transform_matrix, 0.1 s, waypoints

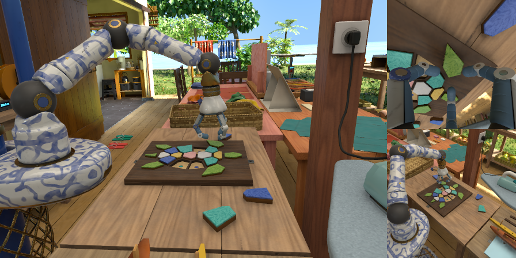R 563 187 49, 7 -3 -100, 100 1 7, 47, tips 0 -32 133, 27 16 132, -27 15 132. Base. Camera 578 -705 348, -10 95 -28, 100 9 -4
matrix: -0.009 0.997 0.073 0.563 0.999 0.011 -0.031 0.187 -0.032 0.073 -0.997 0.049; gripper: 0.047; thumb: 0.000 -0.032 0.133; index: 0.027 0.016 0.132; middle: -0.027 0.015 0.132
base: 0.000 0.000 0.000

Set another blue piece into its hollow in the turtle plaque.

matrix: -0.166 0.986 0.000 0.593 0.986 0.166 -0.005 0.314 -0.005 -0.001 -1.000 0.035; thumb: 0.000 -0.031 0.133; middle: -0.027 0.016 0.133
